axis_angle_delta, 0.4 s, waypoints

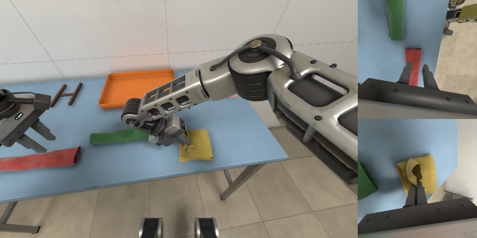R 377 -25 24, 3 -67 -74, 3 -74 67, 2. L 315 362 120, 0 0 -100, -100 3 0, 28. Base. Head 0 49. Camera 118 0 441, 66 0 -75, 0 -100 0

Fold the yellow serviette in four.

right position: 0.0 0.0 -0.1; gripper: 0.3
left position: 0.0 0.0 0.0
base: 0.0 0.0 0.0
head: -0.1 0.1
